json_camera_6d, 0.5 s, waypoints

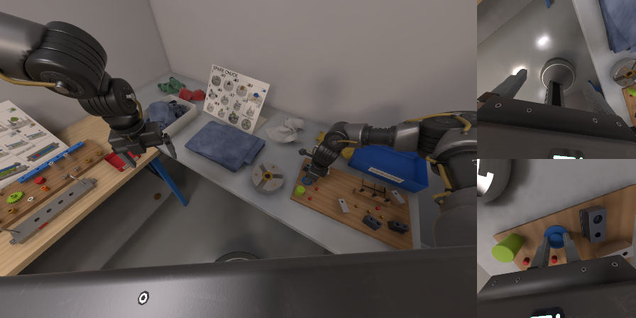R 339 97 772, 0 60 80, 57 -66 49, 27. L -261 1 489, 0 60 80, 96 -22 16, 110. Base. Camera 713, 0 -60 -80
{"right": {"position": [0.339, 0.097, 0.772], "rotation": [-0.823, -0.454, 0.340, 0.568, -0.659, 0.494], "gripper": 0.027}, "left": {"position": [-0.261, 0.001, 0.489], "rotation": [-0.273, -0.770, 0.576, 0.962, -0.222, 0.160], "gripper": 0.110}, "base": [0.000, 0.000, 0.000]}

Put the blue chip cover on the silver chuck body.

{"right": {"position": [0.317, 0.073, 0.740], "rotation": [-0.822, -0.454, 0.344, 0.569, -0.659, 0.492], "gripper": 0.000}, "left": {"position": [-0.261, 0.001, 0.489], "rotation": [-0.273, -0.770, 0.576, 0.962, -0.222, 0.160], "gripper": 0.110}, "base": [0.000, 0.000, 0.001]}
